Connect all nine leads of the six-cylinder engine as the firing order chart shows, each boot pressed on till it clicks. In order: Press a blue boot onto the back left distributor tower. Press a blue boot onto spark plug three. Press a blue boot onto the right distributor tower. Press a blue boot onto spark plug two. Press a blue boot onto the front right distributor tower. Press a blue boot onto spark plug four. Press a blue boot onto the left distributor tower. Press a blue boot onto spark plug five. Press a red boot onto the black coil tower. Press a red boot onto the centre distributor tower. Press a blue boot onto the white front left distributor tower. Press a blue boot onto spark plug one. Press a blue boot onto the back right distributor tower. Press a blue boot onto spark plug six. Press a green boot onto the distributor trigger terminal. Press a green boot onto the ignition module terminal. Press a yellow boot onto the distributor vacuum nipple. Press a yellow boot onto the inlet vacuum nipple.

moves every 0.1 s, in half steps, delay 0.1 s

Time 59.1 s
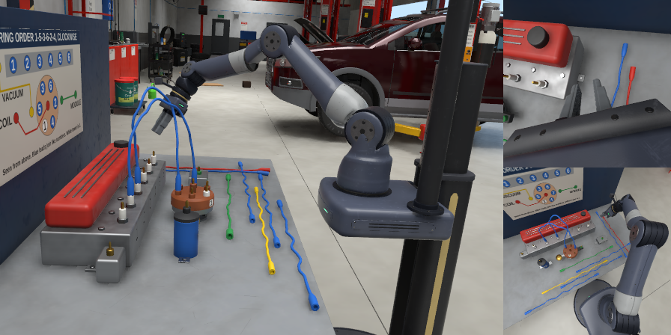C516 R422583627448580472454501589024e521503601

R412572551494544530500
R420572543494542530500
R430572535496538527500
R445558525499530521500
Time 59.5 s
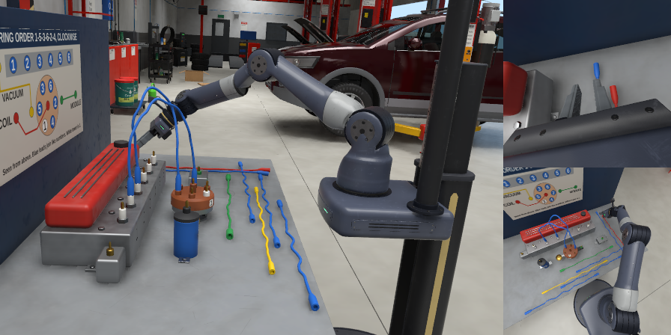C516 R404600638425565487484501599024e513521606

R465538513502520516500
R482520505502512510500
R491506497
hold
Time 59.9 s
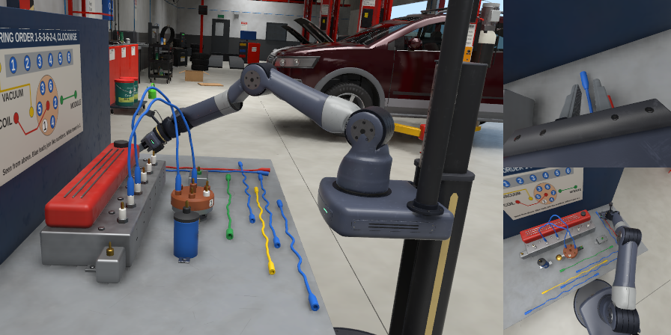C516 R397608642418558497497500600024e509531606

hold
hold
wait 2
R501496496
hold
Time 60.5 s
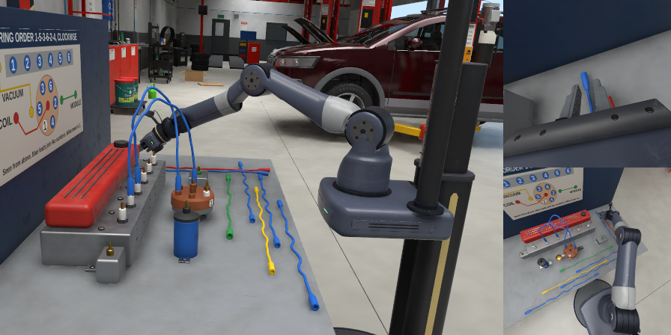C516 R396608641418558498497500600024e508532606

hold
hold
R494504497
R484510496
R470520494500498500500
